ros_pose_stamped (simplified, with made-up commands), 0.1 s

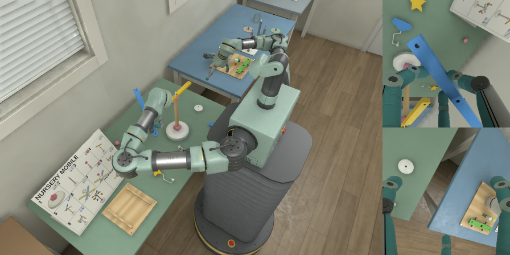R 449 -407 281, 38 -18 -91, 0 -98 20, 142, tips 0 -82 147, 71 41 147, -71 41 147. L 485 161 342, 41 -4 -91, 44 88 16, 39, tips 0 10 148, 28 -23 146, -28 -23 147. Base. Camera -101 712 1298, 33 -52 -79, -84 -54 0
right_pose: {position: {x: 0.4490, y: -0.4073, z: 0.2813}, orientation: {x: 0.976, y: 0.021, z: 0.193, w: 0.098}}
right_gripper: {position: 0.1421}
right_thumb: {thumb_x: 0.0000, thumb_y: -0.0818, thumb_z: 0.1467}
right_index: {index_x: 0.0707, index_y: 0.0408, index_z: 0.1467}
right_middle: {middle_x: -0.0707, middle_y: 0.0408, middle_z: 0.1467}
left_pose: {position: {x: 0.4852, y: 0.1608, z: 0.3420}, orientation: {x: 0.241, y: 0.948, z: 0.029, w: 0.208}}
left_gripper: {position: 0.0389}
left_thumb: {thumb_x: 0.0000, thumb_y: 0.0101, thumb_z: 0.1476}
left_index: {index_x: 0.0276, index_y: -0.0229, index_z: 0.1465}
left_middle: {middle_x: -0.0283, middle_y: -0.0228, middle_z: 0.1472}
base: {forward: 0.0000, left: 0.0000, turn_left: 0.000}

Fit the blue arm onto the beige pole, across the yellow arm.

right_pose: {position: {x: 0.4490, y: -0.4074, z: 0.2813}, orientation: {x: 0.976, y: 0.021, z: 0.193, w: 0.098}}
left_pose: {position: {x: 0.4783, y: 0.0952, z: 0.3646}, orientation: {x: 0.181, y: 0.964, z: -0.014, w: 0.193}}
left_gripper: {position: 0.0242}
left_thumb: {thumb_x: 0.0000, thumb_y: -0.0027, thumb_z: 0.1415}
left_index: {index_x: 0.0277, index_y: -0.0152, index_z: 0.1457}
left_middle: {middle_x: -0.0278, middle_y: -0.0150, middle_z: 0.1463}
base: {forward: 0.0000, left: 0.0002, turn_left: 0.000}
